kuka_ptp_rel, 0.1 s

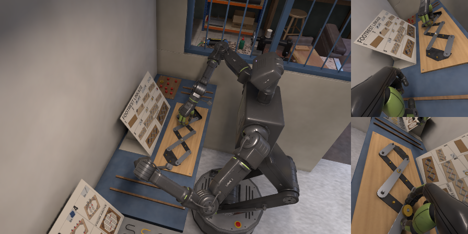R joints 103 52 -126 128 57 -33 37, 380 -118 837, -1 -1 -100, 59 81 -1, 35, tips 14 22 124, 24 71 126, 7 72 125, -10 41 66, -22 39 60. L joints 43 47 -12 85 -97 101 129, 490 339 921, 0 0 -100, -38 93 0, 18, tips 17 -24 106, 17 -70 108, 6 -43 74, -10 -40 66, -21 -39 60. Torso joints 365. Base. Camera 270 936 1950, 12 -69 -71, -98 -21 4

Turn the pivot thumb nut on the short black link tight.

R: PTP_REL {A1 1.57, A2 -0.98, A3 -2.01, A4 -1.91, A5 10.42, A6 2.65, A7 -13.61}
R: GRIP(34.2)
L: PTP_REL {A1 -0.03, A2 0.00, A3 0.00, A4 0.05, A5 -0.01, A6 -0.02, A7 0.02}
L: GRIP(17.8)
